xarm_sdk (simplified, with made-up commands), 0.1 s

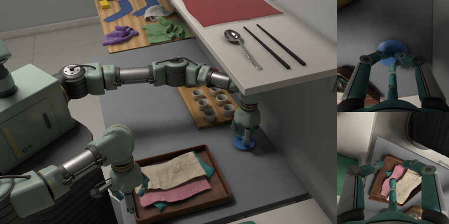R 461 60 114, 0 0 -100, -76 64 0, 50, tips 0 -33 147, 29 16 146, -29 17 146. L 556 548 30, 0 -1 -100, 42 91 0, 14, tips 0 13 147, 15 -8 146, -13 -8 147. Base. Camera 929 -249 899, -52 55 -65, 76 65 -6
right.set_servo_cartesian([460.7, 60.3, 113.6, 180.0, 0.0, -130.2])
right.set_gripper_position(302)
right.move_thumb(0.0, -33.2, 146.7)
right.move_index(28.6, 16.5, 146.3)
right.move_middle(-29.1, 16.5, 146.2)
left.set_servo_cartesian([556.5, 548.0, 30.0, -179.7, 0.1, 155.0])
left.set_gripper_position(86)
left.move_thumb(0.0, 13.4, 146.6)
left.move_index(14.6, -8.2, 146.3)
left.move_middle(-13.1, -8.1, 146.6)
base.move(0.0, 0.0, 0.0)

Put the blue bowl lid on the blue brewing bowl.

right.set_servo_cartesian([460.6, 60.3, 113.7, 180.0, 0.0, -130.2])
right.set_gripper_position(303)
right.move_thumb(0.0, -33.3, 146.2)
right.move_index(28.3, 16.4, 146.3)
right.move_middle(-29.0, 16.5, 146.2)
left.set_servo_cartesian([555.9, 547.3, 41.2, -179.7, 0.2, 155.0])
left.set_gripper_position(0)
left.move_thumb(0.0, 7.1, 143.6)
left.move_index(6.6, -4.1, 142.3)
left.move_middle(-5.0, -3.0, 142.5)
